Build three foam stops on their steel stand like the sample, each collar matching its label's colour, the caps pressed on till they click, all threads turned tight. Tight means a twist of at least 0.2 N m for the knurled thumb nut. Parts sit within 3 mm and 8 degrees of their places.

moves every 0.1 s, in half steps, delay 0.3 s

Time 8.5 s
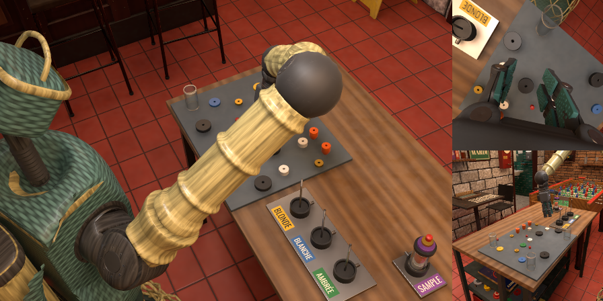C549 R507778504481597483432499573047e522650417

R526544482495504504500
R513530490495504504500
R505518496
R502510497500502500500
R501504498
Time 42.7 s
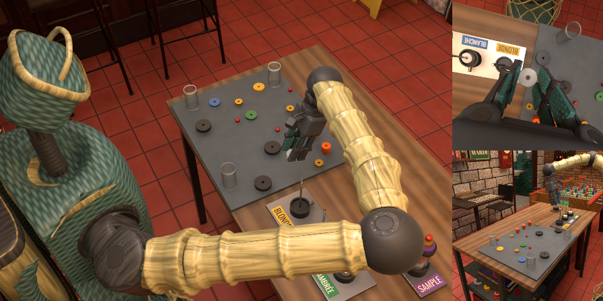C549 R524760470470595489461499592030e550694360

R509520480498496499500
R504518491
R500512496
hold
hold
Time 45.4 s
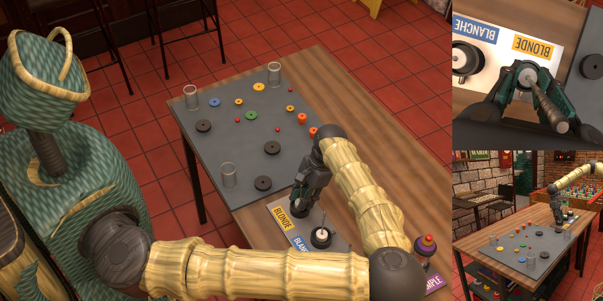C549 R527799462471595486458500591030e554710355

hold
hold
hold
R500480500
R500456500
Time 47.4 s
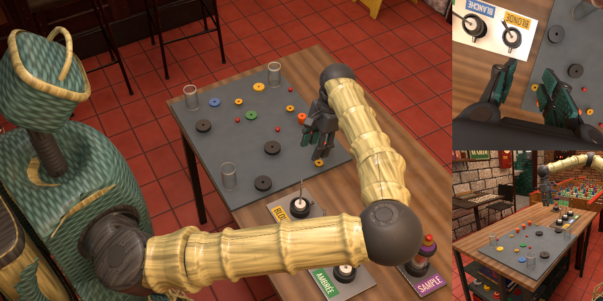C549 R540771490484598492457500590046e552695374

R535560580508500486500e502522572
R531558570508500486500e500522561
R524556556508500486500e499522552
R515544535505500489500e500516530
R507534518503500493500
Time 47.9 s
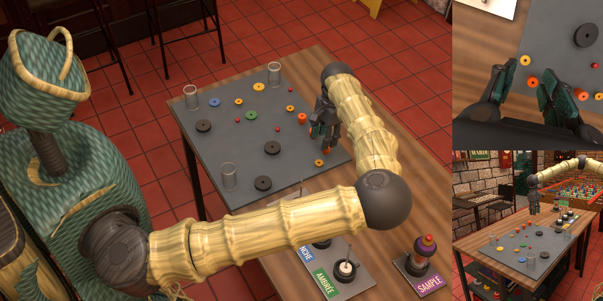C549 R549786510494600497457500590046e553701394

R503522508504500495500
R500514504
R502506501
hold
hold
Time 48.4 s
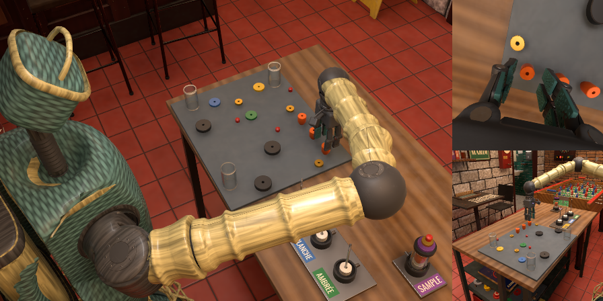C549 R551794515500600500457500590046e553704400

hold
R500514500
R500528500
R500530500
R500524500e503516503
R500514500e503514499
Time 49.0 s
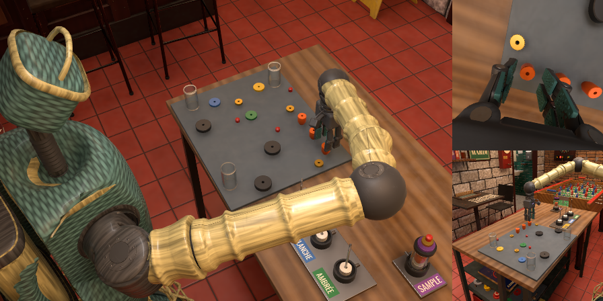C549 R551798515500600500457500590046e553705400

R500508500
R500504500
R498502499500500500471
hold
hold
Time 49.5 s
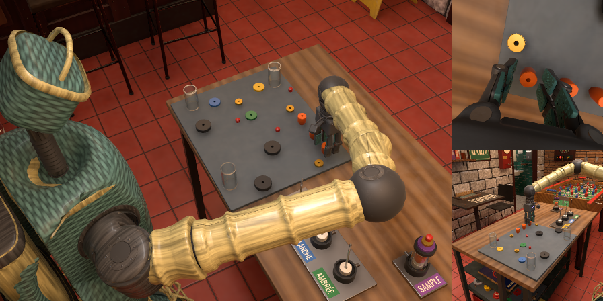C549 R552802515500600500457500590046e554707401

hold
R499500502
hold
hold
hold
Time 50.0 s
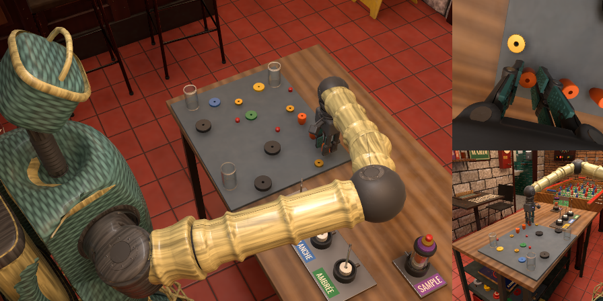C549 R551802515500600500457500590025e554707401

R500486500
R499472497
R498452488
R499442476e499474467
R499440445e502476440
R499446417e502476414
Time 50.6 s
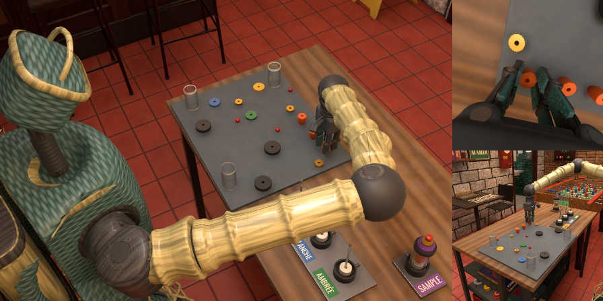C549 R551796514500600501457499590025e553704399

R499450400e499478395
R498450397e495482395
R498452397e491488394
R498452397e487490392
R498454397e484496395
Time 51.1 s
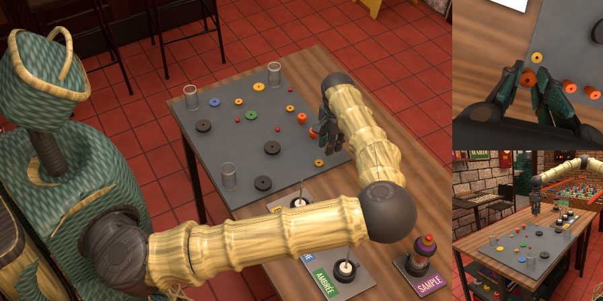C549 R551783495500600501457499590025e553698375

R500452398e480500395
R498452397e475504396
R498452397e471508396
R500454398e468516402
R500454398e466522403
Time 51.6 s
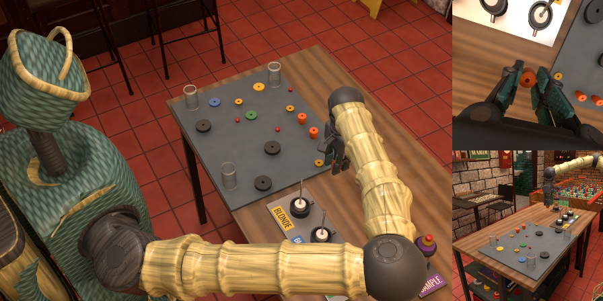C549 R551770467500600501457499590025e548697344

R498460397e463528404
R498468393e457536401
R497482390e455552402
R498494388
R500504398
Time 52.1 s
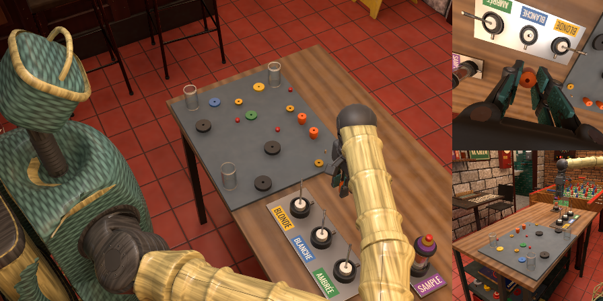C549 R551758439500600502457499590025e537704316

R500508413496500498500
R498516443
R498522469
R499520487
R499512493
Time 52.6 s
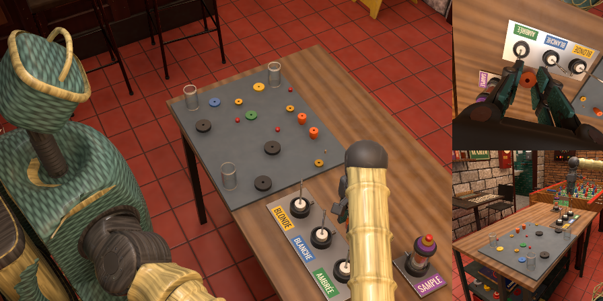C549 R550758411500600501457499590025e525720295

R499506497
hold
hold
hold
hold
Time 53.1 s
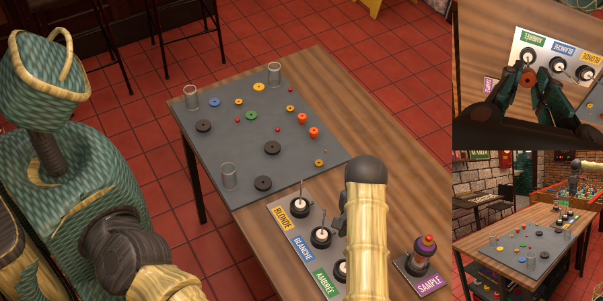C549 R550761409500600500457500590025e524722293

hold
R497498501
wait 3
R498506504
R498514504
R499524502
R500534500
R499556502
R499572502
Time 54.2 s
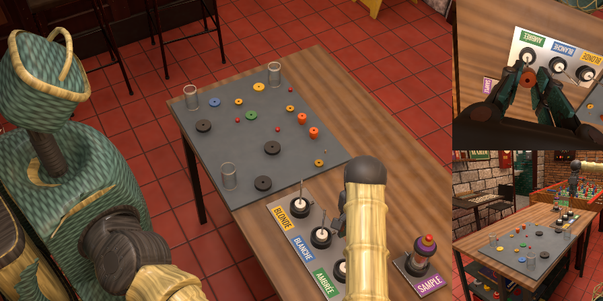C549 R550763409500600500457500590025e524722293

R497582501
R497580501
R497568501502500501500
R497554501
R497536501
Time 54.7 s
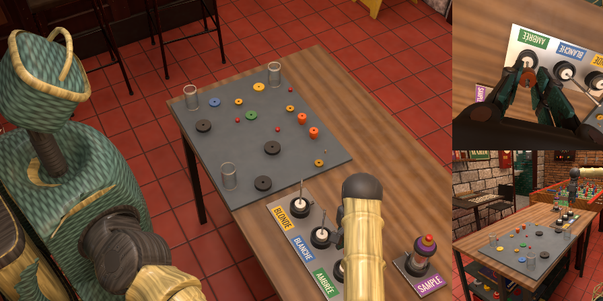C549 R550782409500600500457500590025e524726292

R499520502
R499508502
hold
hold
R499502502500500500518
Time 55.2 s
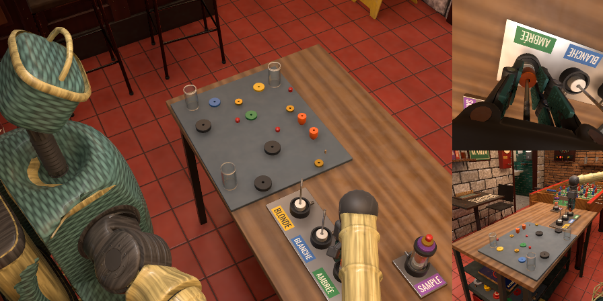C549 R550792409500600500457500590025e524727292

hold
hold
R498498499
hold
hold
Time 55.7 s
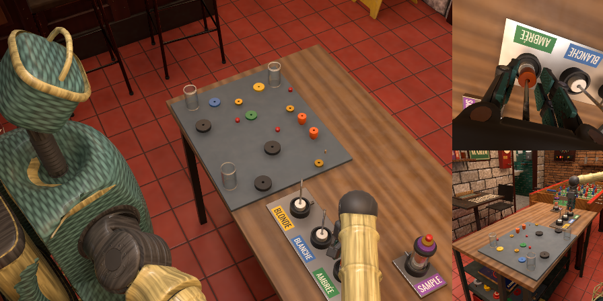C549 R550793409500600500457500590043e524727292

hold
R499480502
R499454502
R499426502
R498406499500500500503
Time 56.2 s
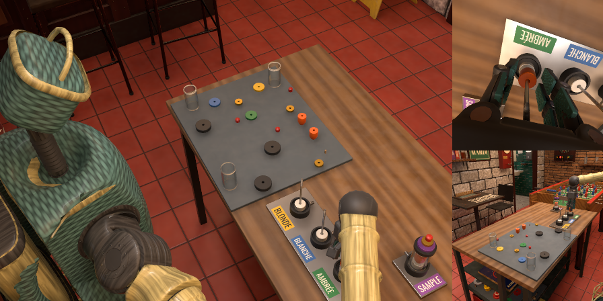C549 R550790409500600500457500590043e524727292

R499400502500500500503
R500406511
R497432532497500501500
R496458555e537454551
R495482583e548448571
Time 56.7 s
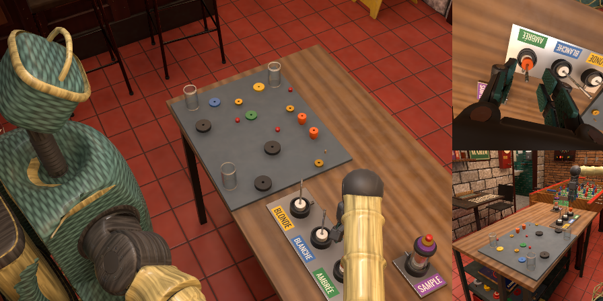C549 R550768410500600501457499590046e524723293

R493496602
R492498610
R491500612
R491508612
R493520608e540466600
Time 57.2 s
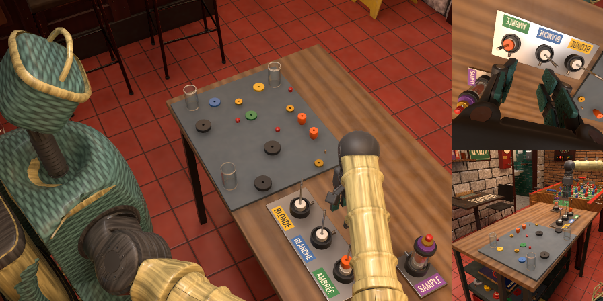C549 R549762435500600499457501590046e537707313

R494528606e536476603
R494534606e532480603
R492536605e529486606
R492536605e524490606
R492536605e520494606
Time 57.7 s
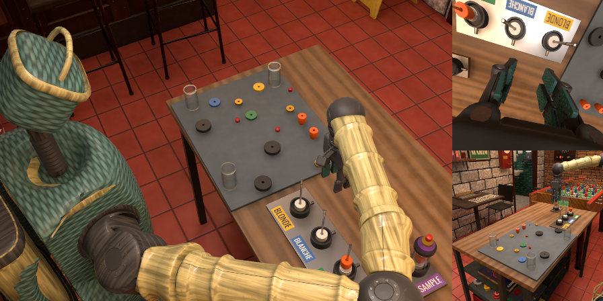C549 R547768461500600499457501590046e547696343

R493536603e515498602
R494536604e512504605
R494534604e508508603
R492534605e503510606
R493536603e499514604
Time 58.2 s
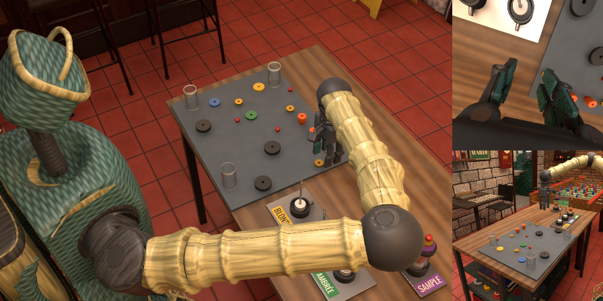C549 R546778490500600499457501590046e552695373

R494536604503500499500e495518602
R495536602e492520601
R496534592e489522591
R495530578e487518575
R497524553e491516553
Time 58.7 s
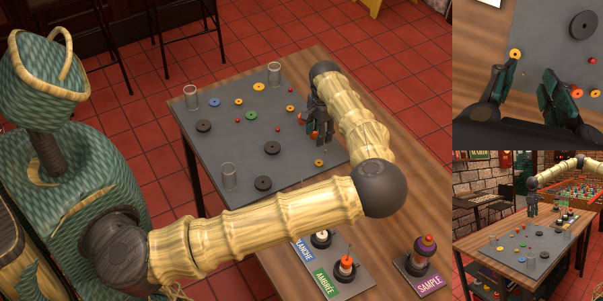C549 R544788518499600499457501590046e552699403

R500518535
R502514520
R500510511
hold
hold
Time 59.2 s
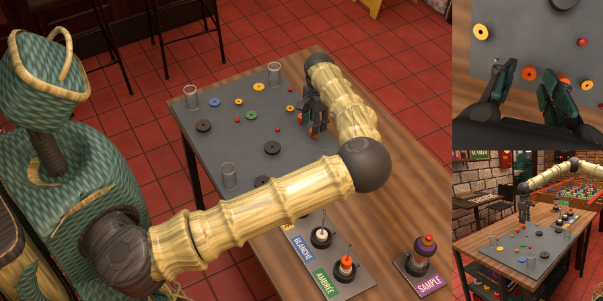C549 R543794532500600500457500590046e549704417

hold
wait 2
R502500501
hold
R500500500
hold
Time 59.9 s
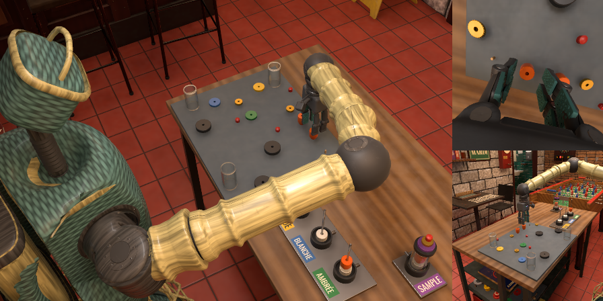C549 R543794532500600500457500590046e549704417

hold
R498514499
R498528499
R498530499
R500524500e504520500
R498516499e504518502
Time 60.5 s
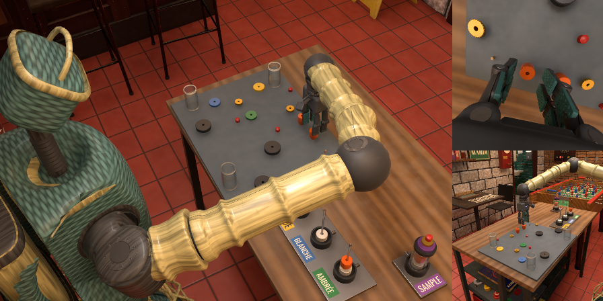C549 R543797532500600500457500590046e549705418

R501510498e501508503
R500504500
hold
hold
R500498500500500500471
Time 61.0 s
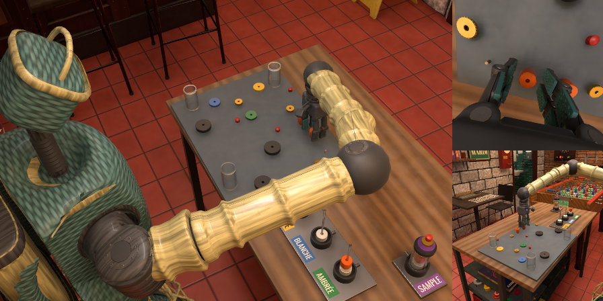C549 R543802532500600500457500590046e550708418

hold
hold
hold
hold
hold
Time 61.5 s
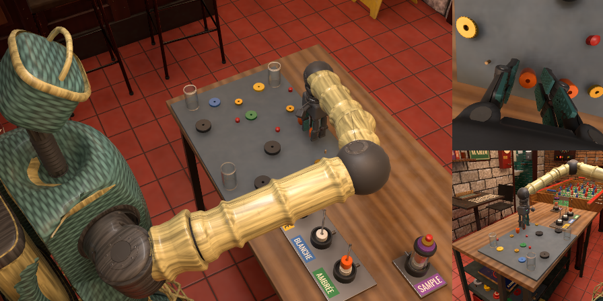C549 R543801532500600500457500590025e550708418

R500488500
R498474499
R499456493
R497446481e502476475
R496446453
R497450427
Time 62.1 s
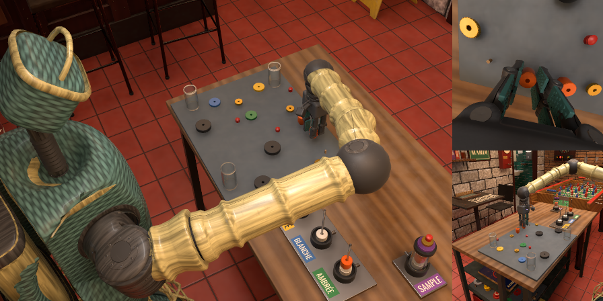C549 R543798532500600500457500590025e550704416

R496454409e511472409
R493456404e509478402
R494458402e506478400
R494458402e501480400
R495458400e498484399
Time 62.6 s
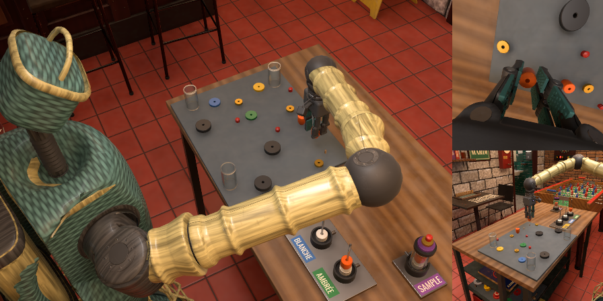C549 R542784514501600501457500590025e552697395

R494458402e495488400
R493458404e491490398
R494460402e487496399
R495460400e483500397
R495458400e480502395
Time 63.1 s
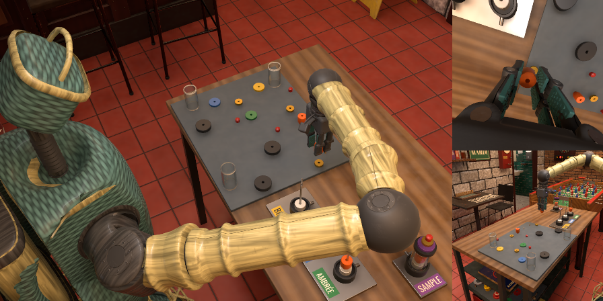C549 R541771485500600501457499590025e551692367

R494458402e477508397
R494458402e474516398
R493464399e471524400
R494472402
R495488411
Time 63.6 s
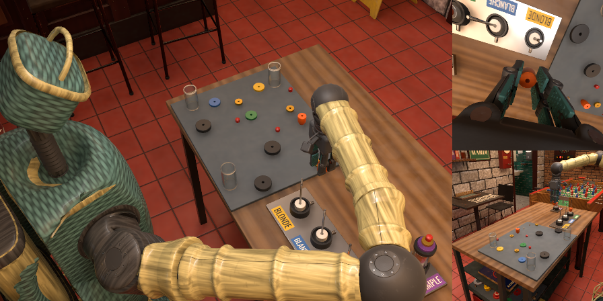C549 R539761461500600501457499590025e545695338

R495502426
R497516451
R498522473
R498518488
R498512495
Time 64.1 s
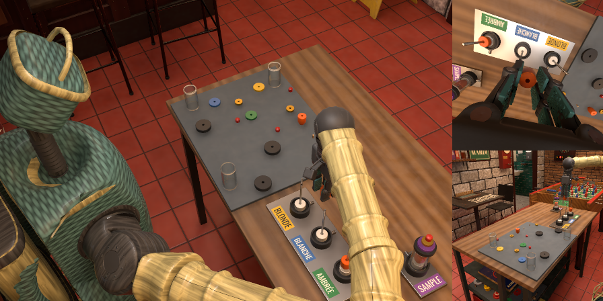C549 R538758437500600501457499590025e537703316

R498506499
hold
hold
hold
hold
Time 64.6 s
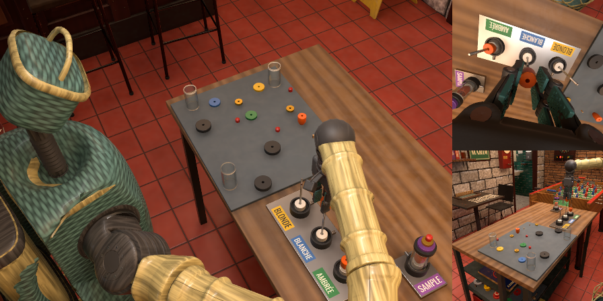C549 R538761435500600500457500590025e537704315

R497498501
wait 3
R499508502
R499516502
R497524501
R497532501
R500552500e504522500
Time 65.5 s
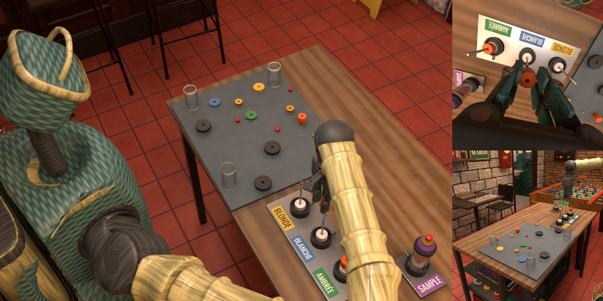C549 R538763435500600500457500590025e537705315

R499572502e507526503
R499584502e507524503
R498584499e507522505
R497568501e507520505
R499552502
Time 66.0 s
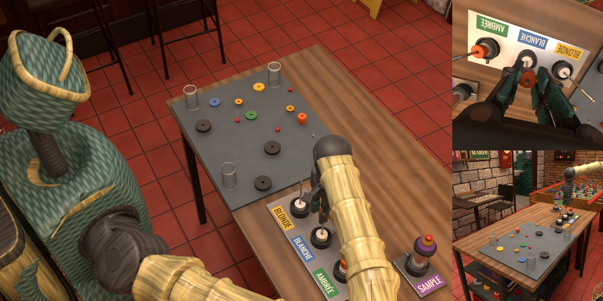C549 R538779435499600500457500590025e539710316

R499534502
R497520501
R497508501
hold
hold
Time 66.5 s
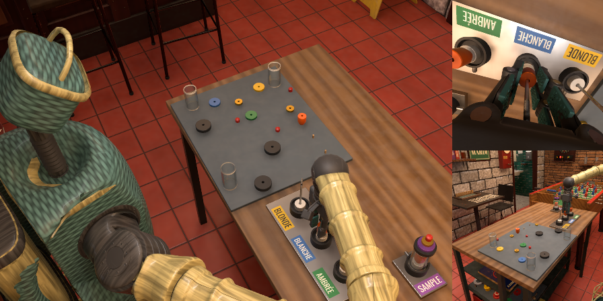C549 R538792435500600500457500590025e540713317

R498504499500500500518
hold
hold
hold
hold
R499498502
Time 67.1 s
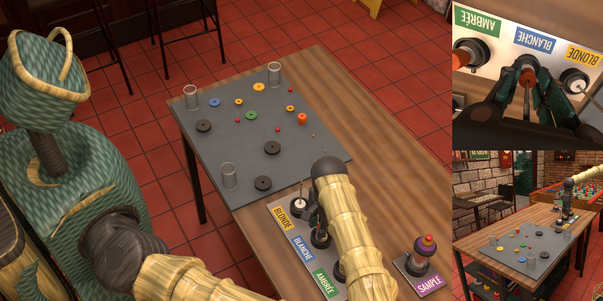C549 R538793435500600500457500590042e540713317

hold
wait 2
R500476500
R499452502
R497424501
R497404501e492478494
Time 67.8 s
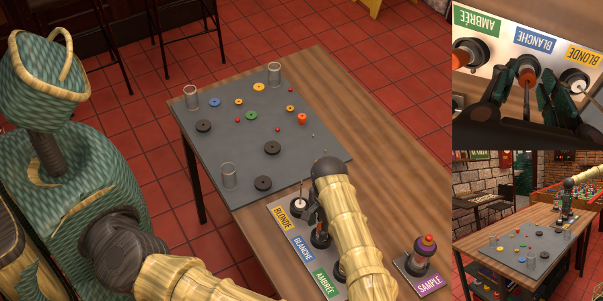C549 R538791435500600500457500590043e540713317

R498400504e494476499
R500410511e498468510
R500436535e511462535
R499462563e523458562
R497484588e531454590
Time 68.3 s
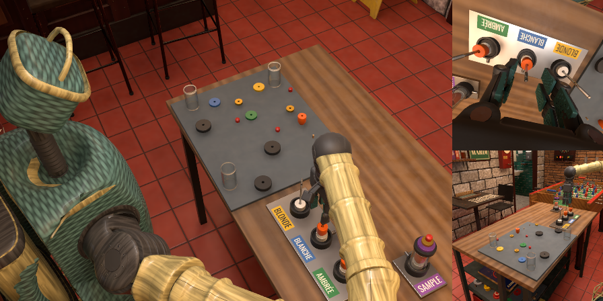C549 R538767436500600501457499590043e538706316

R496494605e534454608
R496500611e531458616
R496504611e526466616
R496512611e523476614
R497524610e519486613
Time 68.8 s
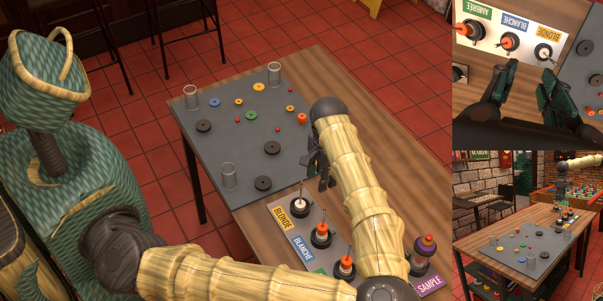C549 R537762460500600500457500590043e546694341

R497534608e516494611
R496540607e512500610
R496540605e508506608
R496540605e504510606
R496540605e501514605
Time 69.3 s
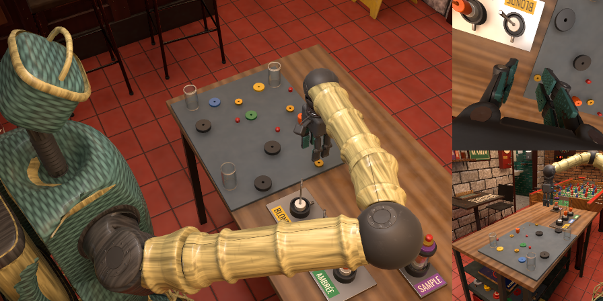C549 R536770492500600499457501590043e551690372

R495542607e497520608
R498542606e493522603
R496542605e488526604
R497540603e485530600
R498540601e481530596
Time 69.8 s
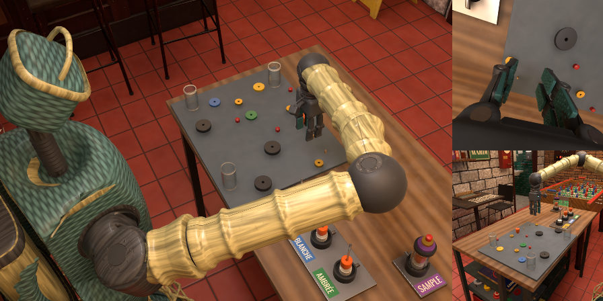C549 R536781521500600499457501590043e550694402

R497538592e479530589
R497536577e481532575
R500528556
R500522535
R500514520
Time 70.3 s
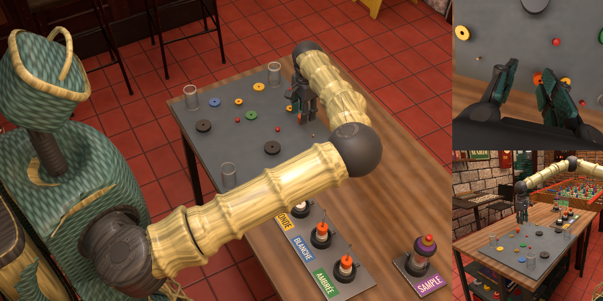C549 R535791544500600499457501590043e545703428

R500510511
hold
hold
hold
R500500500
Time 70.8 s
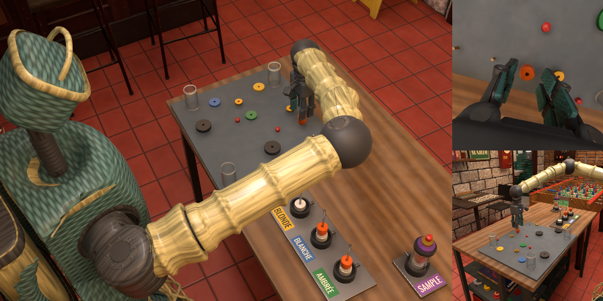C549 R535795549500600500457500590043e543705434

hold
R500502500
R503500499
hold
R500500500
hold
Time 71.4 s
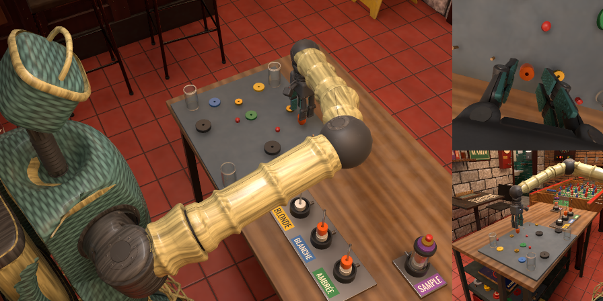C549 R535795549500600500457500590043e543705434

hold
R500514500
R500526500
R500528500
R500522500e503518503
R498516499
R498510499
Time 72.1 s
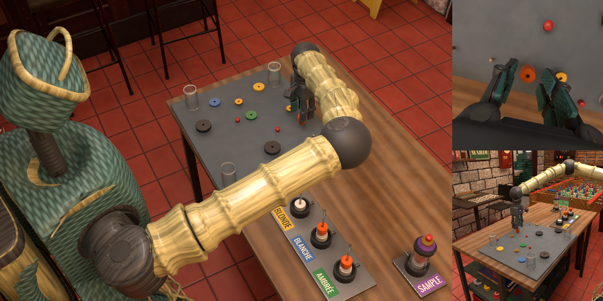C549 R536799549500600500457500590043e543707434

hold
hold
R500500500500500500474
hold
hold
